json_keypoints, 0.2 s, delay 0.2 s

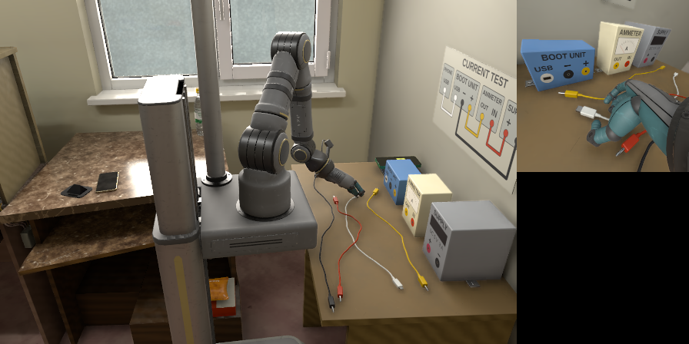R 359 179 22, 50 30 -81, 51 -86 0, 23, tips 13 14 90, 14 63 91, 5 37 62. Base. Camera -45 -901 693, 9 88 -47, 99 -11 -3
{"arm": {"points": [298.5, 142.4, 119.1, 347.4, 197.6, 22.0, 369.7, 160.4, 21.8], "thumb": [13.1, 13.9, 90.4], "index": [13.5, 63.1, 91.1], "middle": [4.9, 36.7, 62.3]}, "base": [0.0, 0.0, 0.000]}

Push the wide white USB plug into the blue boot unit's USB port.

{"arm": {"points": [313.4, 151.4, 97.3, 367.0, 201.1, 0.2, 384.4, 167.2, 0.0], "thumb": [13.6, 17.7, 90.3], "index": [13.6, 59.7, 91.0], "middle": [4.4, 36.7, 62.5]}, "base": [0.2, 0.1, 0.000]}
